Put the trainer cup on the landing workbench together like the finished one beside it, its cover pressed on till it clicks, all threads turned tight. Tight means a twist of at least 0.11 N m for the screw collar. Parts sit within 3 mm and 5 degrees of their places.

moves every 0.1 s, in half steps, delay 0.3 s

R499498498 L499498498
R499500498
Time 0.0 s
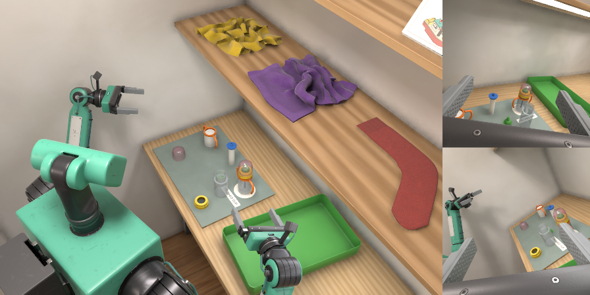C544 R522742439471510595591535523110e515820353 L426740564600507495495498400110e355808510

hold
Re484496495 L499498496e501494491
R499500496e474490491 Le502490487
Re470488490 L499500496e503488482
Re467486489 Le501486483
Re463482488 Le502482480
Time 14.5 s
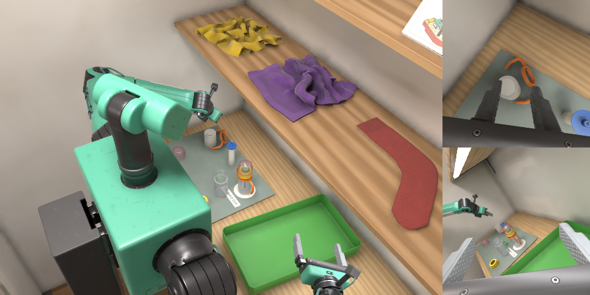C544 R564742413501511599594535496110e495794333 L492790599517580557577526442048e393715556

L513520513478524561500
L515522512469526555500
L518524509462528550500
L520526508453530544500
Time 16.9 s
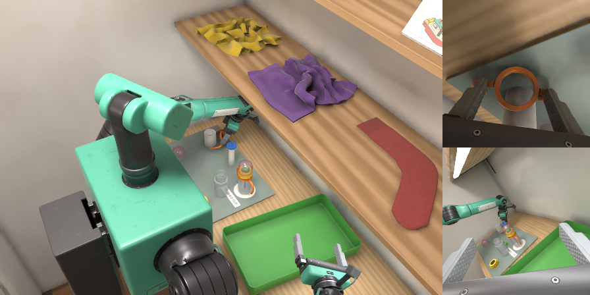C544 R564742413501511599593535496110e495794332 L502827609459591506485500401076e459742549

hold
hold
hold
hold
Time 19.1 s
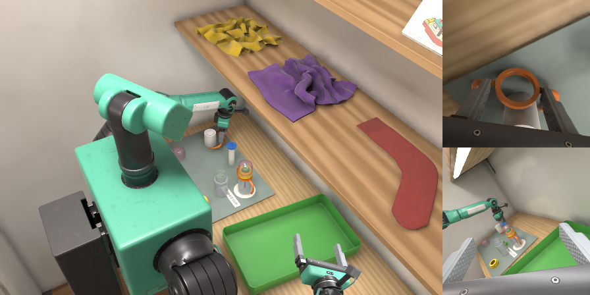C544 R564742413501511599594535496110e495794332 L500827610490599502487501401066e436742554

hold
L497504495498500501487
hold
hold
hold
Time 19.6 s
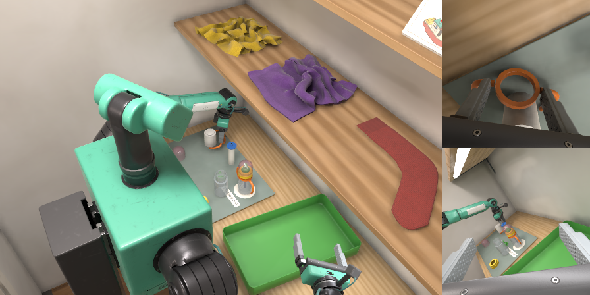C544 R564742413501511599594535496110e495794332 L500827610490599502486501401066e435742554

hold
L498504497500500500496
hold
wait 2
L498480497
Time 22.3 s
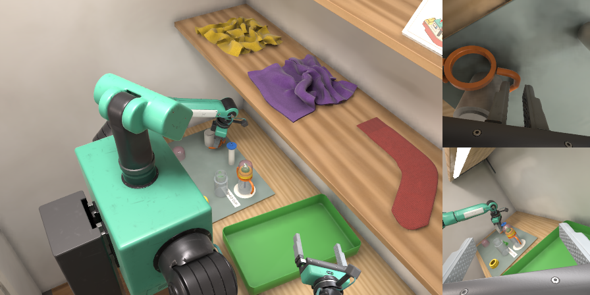C544 R564742413501511599594535496110e495794332 L493829595475597503488500401018e428742554

hold
L501498497500500500489
hold
hold
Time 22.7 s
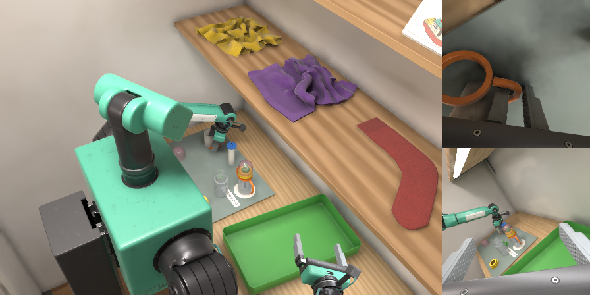C544 R564742413501511599594535496110e495794332 L491834596475597504488500401018e429744553

L498496497
hold
L499498498501500502497
hold
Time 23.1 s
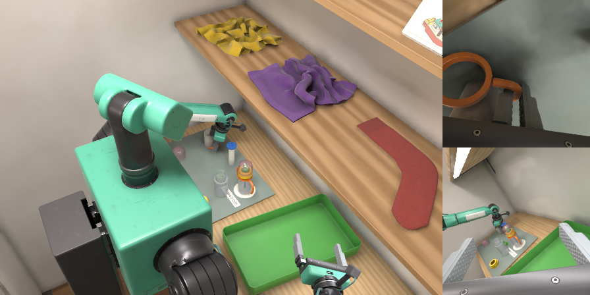C544 R564742413501511599594535496110e495794332 L492834596475597503488500401009e429744553

hold
hold
L505474497
L511448495
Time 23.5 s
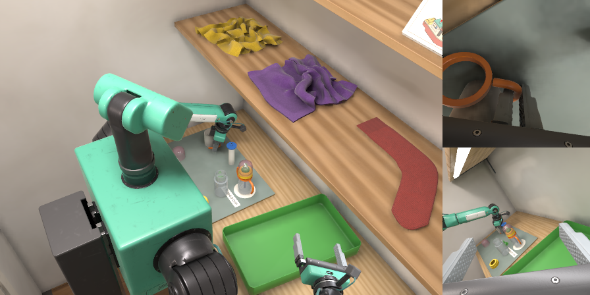C544 R564742413501511599594535496110e495794332 L491834596474596504488501401009e430744553

L517426496
L517414496
L511404495
L504402495501500497500
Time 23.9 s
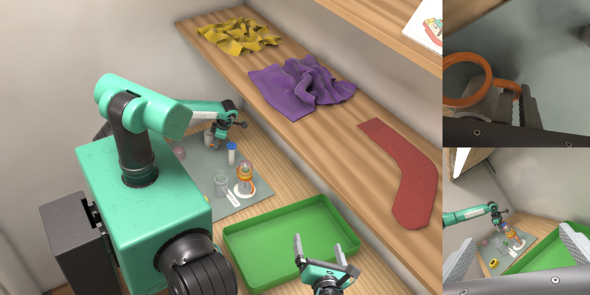C544 R564742413501511599594535496110e495794332 L493827595474596504488501401009e429742554

L502414484498502487500
L502434477497504478500
L500460476497504478500
L501476480497502481500
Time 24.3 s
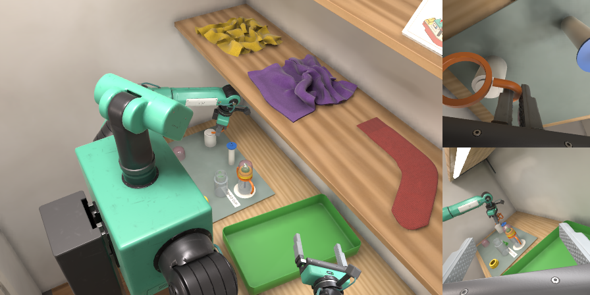C544 R564742413501511599593535496110e495794332 L495808595476597504487501401009e425734558

L501490487
hold
hold
hold
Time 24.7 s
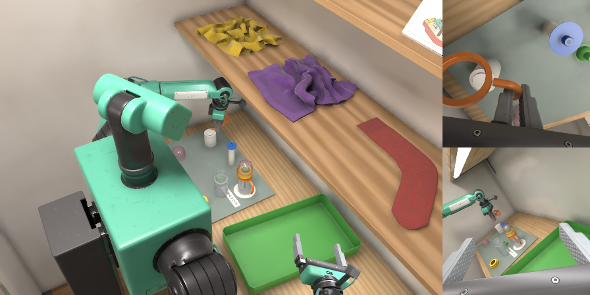C544 R564742413501511599594535496110e495794332 L495800590491600502485501401009e414728559

L498494475499504491500
L498488451497508481500
L496482430495510472500
L499480416495510467500
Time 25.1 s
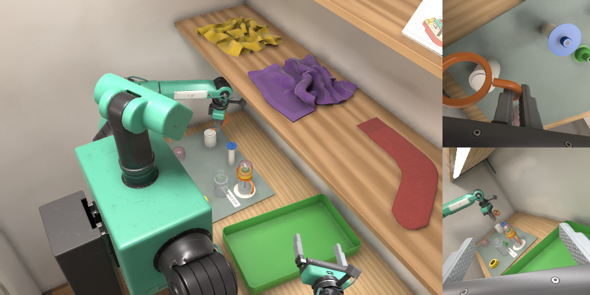C544 R564742413501511599593535496110e495794333 L496800590492600502485501401009e414728559

L499478406494512466500
L499478406491512465500
L499476406490512463500
L499476406490512463500
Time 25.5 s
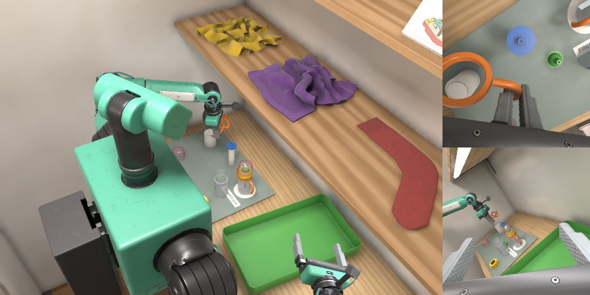C544 R564742413501511599594535496110e495794332 L495797575512599498478501402009e401722558

L498476405488514465500
L498478405489514466500
L497480403488512465500
L497482403486512466500
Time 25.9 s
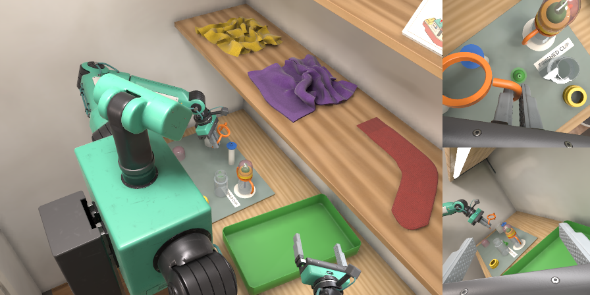C544 R564742413501511599594535496110e495794333 L495793555537592489469501405009e389709556

L495496404485514467500
L497512406485514467500
L497536420488510472500
L497556439490508478500
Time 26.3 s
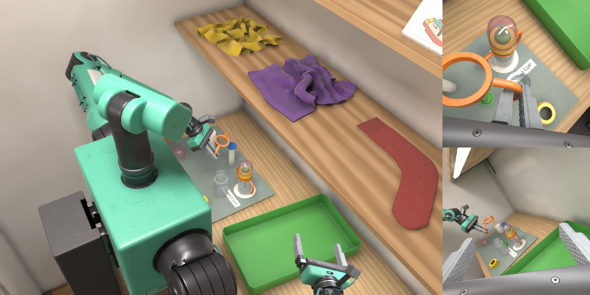C544 R564742413501511599594535496110e495794333 L495789535557579477461501408009e384698554

L498570458493506486500
L498574475497504492500
L498566489
L497552495
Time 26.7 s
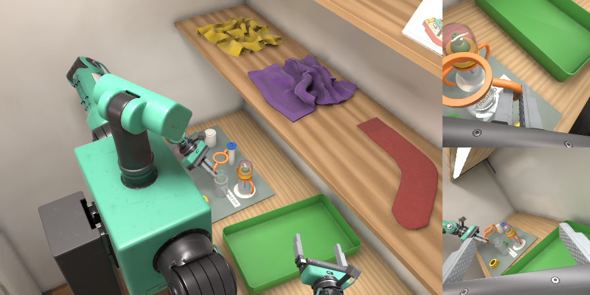C544 R564742413501511599593535496110e495794333 L494798520568565466455501411009e384704554

L498528497500500500500
hold
hold
hold
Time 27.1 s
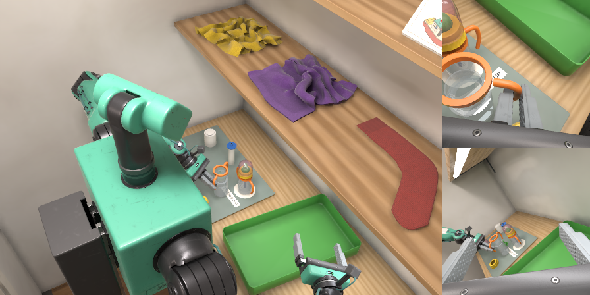C544 R564742413501511599594535496110e495794333 L494811518569563465454501411009e385717552

L501504502
L502510503
L501508502
hold
hold
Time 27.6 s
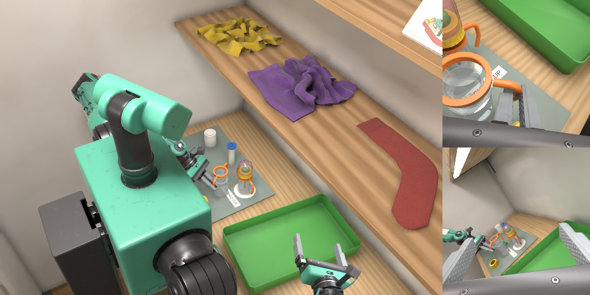C544 R564742413501511599594535496110e495794333 L494812518569563465454501411009e385719552

hold
L499502498
L499506498
L499512498
L498514497
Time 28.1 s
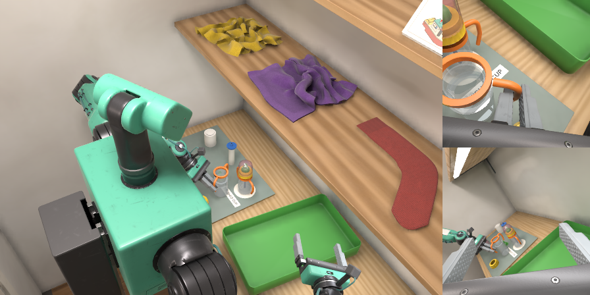C544 R564742413501511599594535496110e495794333 L494814518569563465454501411009e385720552

hold
hold
hold
L499510498
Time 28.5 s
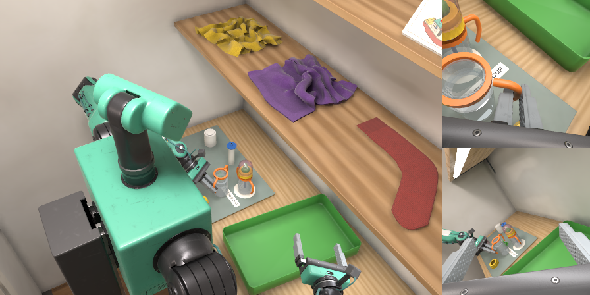C544 R564742413501511599594535496110e495794333 L494816518569563465454501411009e385722551

L499522498
L501524497
L501520497
L499510498
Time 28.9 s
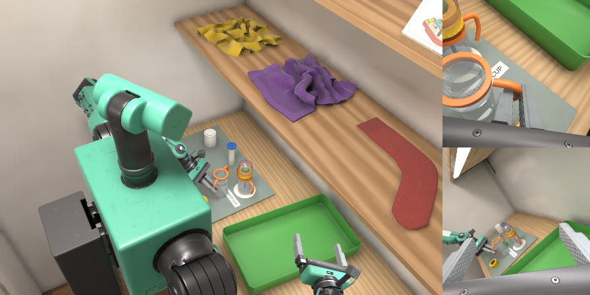C544 R564742413501511599594535496110e495794333 L494817518569563465454501411009e385723551

hold
hold
L499498498500500500508
hold
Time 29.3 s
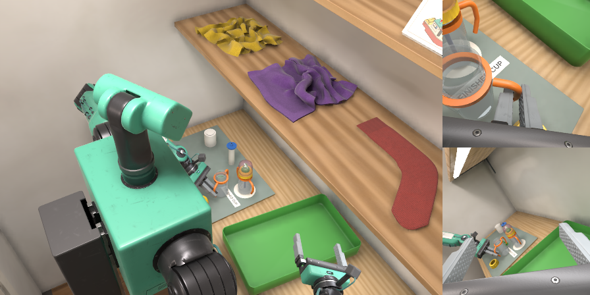C544 R564742413501511599594535496110e495794333 L494822518569563465454501411009e385728549

hold
hold
L491490501
L475476510
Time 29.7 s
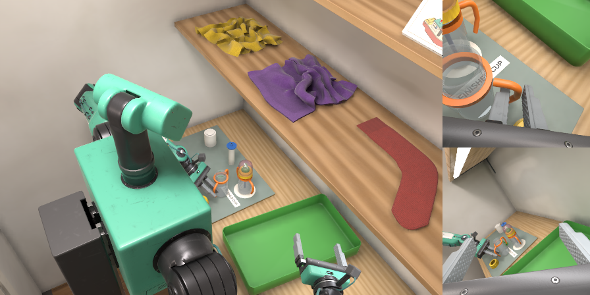C544 R564742413501511599594535496110e495794333 L494822518569563464454501411017e385728549

L464462515500500500503
L462452516
L475440520500496500500
L496428522501490502500
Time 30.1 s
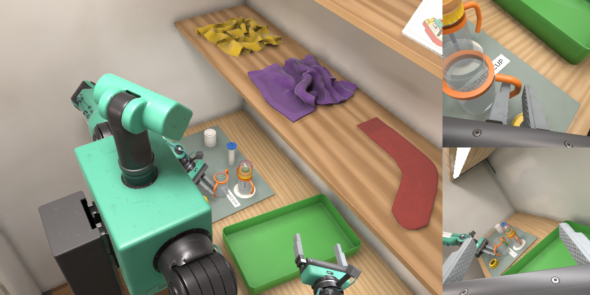C544 R564742413501511599593535496110e495794333 L491819520569563465454501411019e383725549

L511432524502486503500
L517454525502486503500
L516474528502484503500
L515480529501484504500
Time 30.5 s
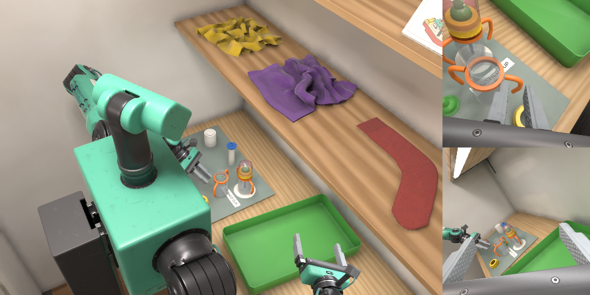C544 R564742413501511599594535496110e495794333 L487806525570564468458501409020e380710551

L514480527501484504503
Re503500501 L510484522502486503500e504492502
L510490518502488503500
L509494520502488503500
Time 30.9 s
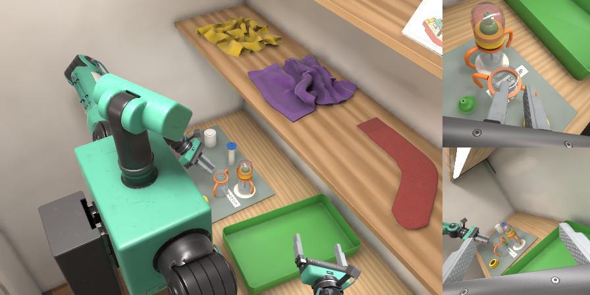C544 R564742413501511599593535496110e495794333 L491800531572566477469501405020e383702554

L508500519501488504500
L510490518501488504500
L508492516502488503500
L514490527503484505500
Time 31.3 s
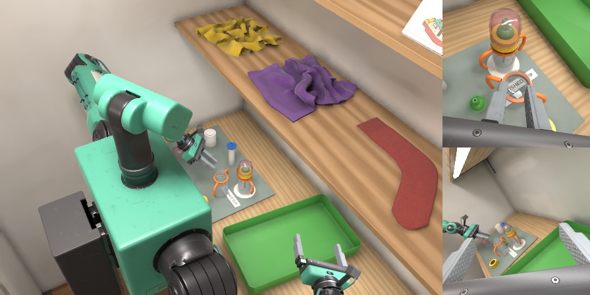C544 R564742413501511599593535496110e495794333 L493798536572567483476500403023e383700554

L521486546502474506500e501516497
Re506504501 L528486559501466509503e502524499
L530486562500464510500e503538498
L531486564500464510500
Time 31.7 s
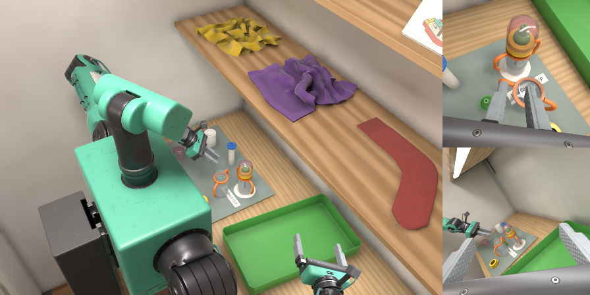C544 R564742413501511599593535496110e495794333 L496797542571570491487501401023e383701554

L527490561500464510500
L526490560498466508500
L528490559498466508500
L528496559497466509504
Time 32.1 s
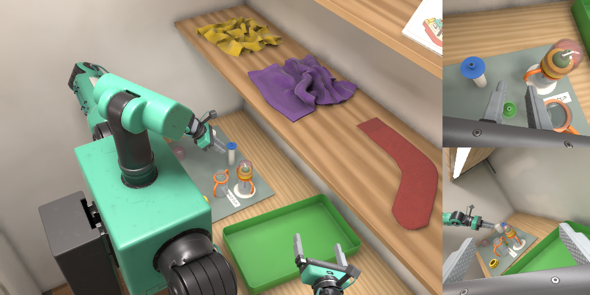C544 R564742413501511599594535496110e495794333 L502794555565575508512500401026e384708553

L526500557497466509500
L521508546497472507500
L515514533498478504500
L508514519499486503500
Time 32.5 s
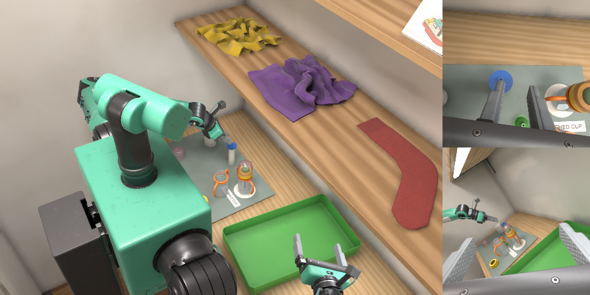C544 R564742413501511599593535496110e495794333 L508793569556580522537499407030e387722552

L502506506
hold
hold
L499498498
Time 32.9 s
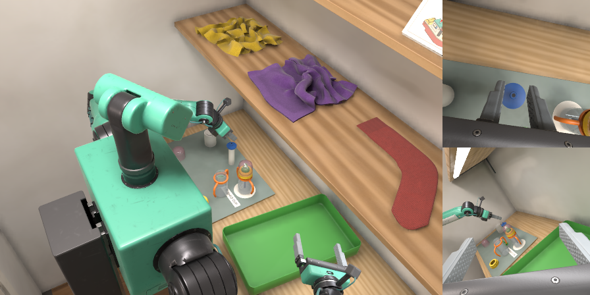C544 R564742413501511599594535496110e495794333 L512796575550582528549499413030e393733551

L499502498
L501522497
L502542496
L502546496
L501538497
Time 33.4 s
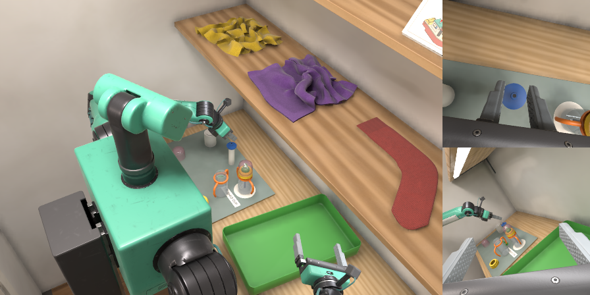C544 R564742413501511599594535496110e495794333 L512797576550582528549500413030e393733551

L501520497
hold
L498498497
L498498497500500500479
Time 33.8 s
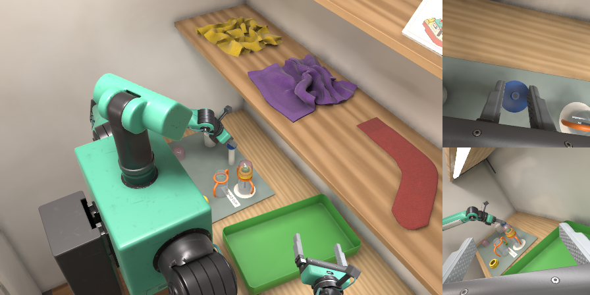C544 R564742413501511599593535496110e495794333 L512807575550582528549500413030e394739548

hold
hold
hold
hold
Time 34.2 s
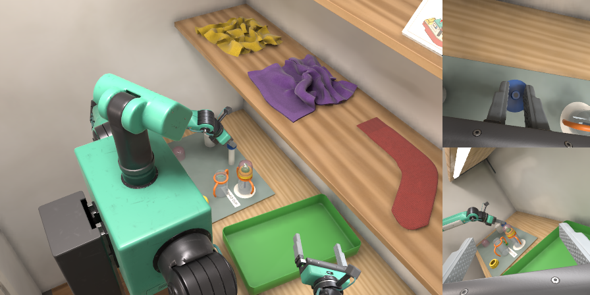C544 R564742413501511599594535496110e495794333 L512807575550582528549500413011e394740548

L499496498500500500497
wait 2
L499498496
L499494496500500500497
L501474497500500500497
L499448498500500500497
L499422498500500500497
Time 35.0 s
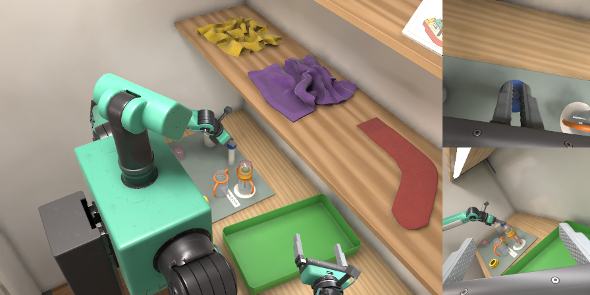C544 R564742413501511599594535496110e495794333 L512807575550582528549500413011e394740548

L501406497502500499497
L501398497502500499497
L498402494500502500497
L495412486
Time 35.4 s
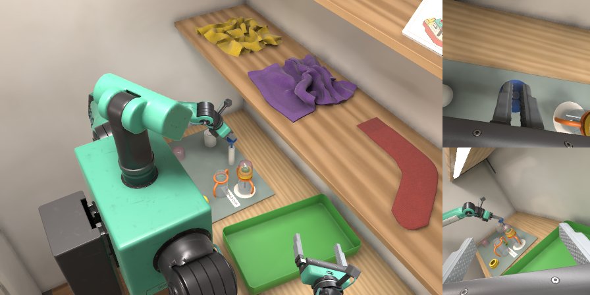C544 R564742413501511599594535496110e495794333 L512795575550582528549500413011e393735550

L493428471500506500500
L486446444500510500500
L479460420500514500500
L473472403500518500500
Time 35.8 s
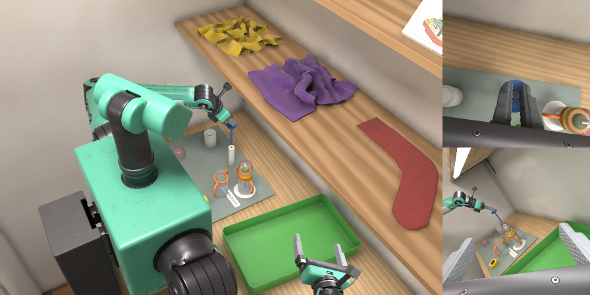C544 R564742413501511599593535496110e495794333 L511776574551582528548500412011e391724553

L472482398500520500500
L473492400500520500500
L475502406500518500500
L478516414500516500500
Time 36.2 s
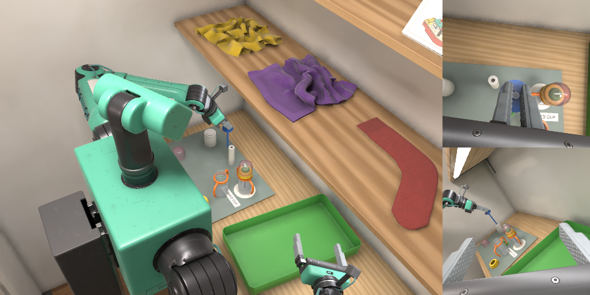C544 R564742413501511599594535496110e495794333 L507768557553582522538500408011e386711554

L480528424498514501500
L484536448498510501500
L492536474
L497524488
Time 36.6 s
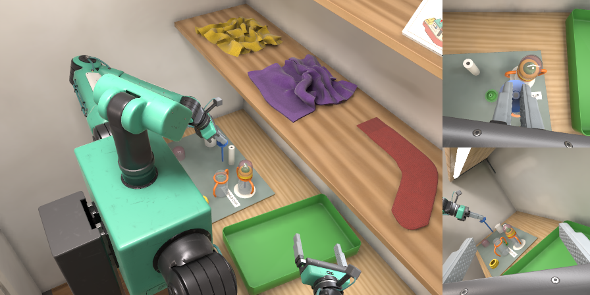C544 R564742413501511599593535496110e495794333 L502770538556582515526500404011e385702554

hold
hold
hold
L499518498
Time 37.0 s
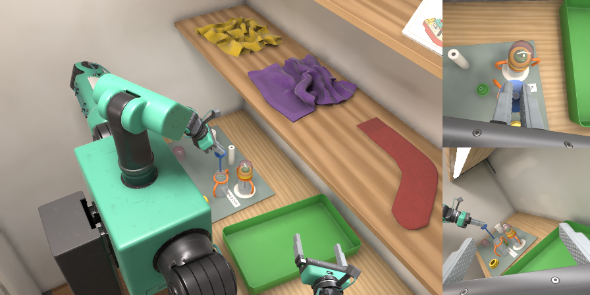C544 R564742413501511599593535496110e495794333 L500776533556582513523500403011e384708554

L499542498e501532497
L499562498
L500568500
L497572499
L499570498
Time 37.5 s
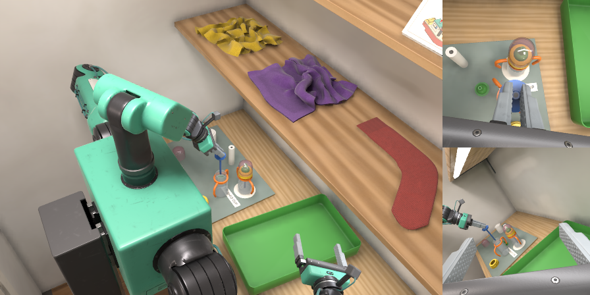C544 R564742413501511599593535496110e495794333 L500781532556582513523500403011e384711553

L498554497
L499538498
L499518498
hold
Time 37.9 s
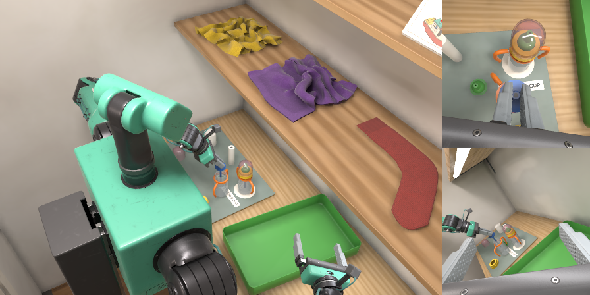C544 R564742413501511599594535496110e495794333 L501796533556582513523499403011e385723550

hold
hold
L499498498
L500502500
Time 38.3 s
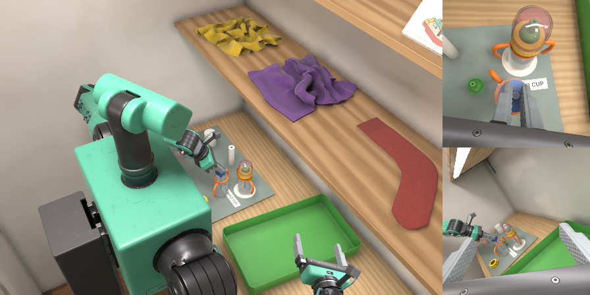C544 R564742413501511599594535496110e495794333 L500802533556582513523500403011e384728549

L500510500
L499514498
L498516497
L499516498
L499516498
